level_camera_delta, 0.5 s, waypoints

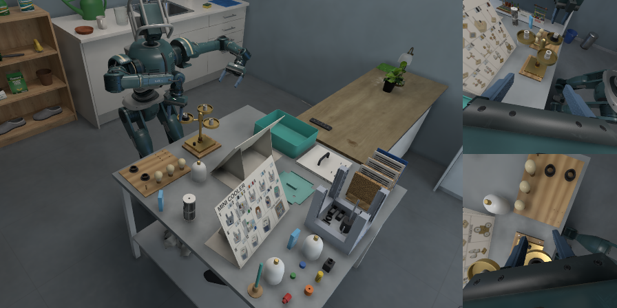R -224 939 1417, -6 97 -25, -98 -1 21, 50. L 48 884 1743, -44 57 -69, -84 0 53, 99. Base. Camera 1193, 5 63 77, 100 -8 0

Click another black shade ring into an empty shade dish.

R441536405500500501500 L500500500 B500500500
